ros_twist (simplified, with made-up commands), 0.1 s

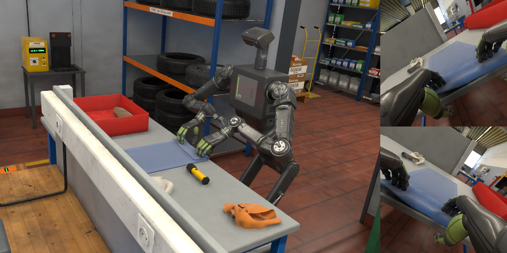R 396 -80 862, 26 17 -95, 96 0 27, 57, tips 15 12 124, 21 83 125, 4 85 125, -12 82 122, -27 83 109. L 392 69 862, 25 -18 -95, -97 1 -26, 57, tips 15 -11 125, 21 -82 125, 4 -84 125, -12 -82 122, -27 -82 109. Base. Camera 1439 1481 1670, -52 -78 -36, -84 53 8

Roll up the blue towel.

right_twist: {linear: {x: -0.037, y: 0.004, z: -0.009}, angular: {x: 0.04, y: -0.31, z: 0.00}}
right_gripper: {position: 0.055}
right_thumb: {thumb_x: 0.010, thumb_y: 0.000, thumb_z: 0.007}
right_index: {index_x: 0.000, index_y: 0.000, index_z: 0.000}
right_middle: {middle_x: 0.003, middle_y: -0.024, middle_z: -0.002}
right_ring: {ring_x: -0.010, ring_y: 0.010, ring_z: 0.000}
right_little: {little_x: -0.001, little_y: 0.014, little_z: 0.000}
left_twist: {linear: {x: -0.034, y: -0.006, z: -0.011}, angular: {x: 0.01, y: -0.30, z: -0.01}}
left_gripper: {position: 0.056}
left_thumb: {thumb_x: 0.000, thumb_y: 0.000, thumb_z: 0.000}
left_index: {index_x: 0.000, index_y: 0.000, index_z: 0.000}
left_middle: {middle_x: 0.000, middle_y: 0.019, middle_z: -0.001}
left_ring: {ring_x: 0.000, ring_y: 0.000, ring_z: 0.000}
left_little: {little_x: 0.000, little_y: 0.000, little_z: 0.000}
cmd_vel: {linear: {x: 0.000, y: 0.000}, angular: {z: 0.00}}
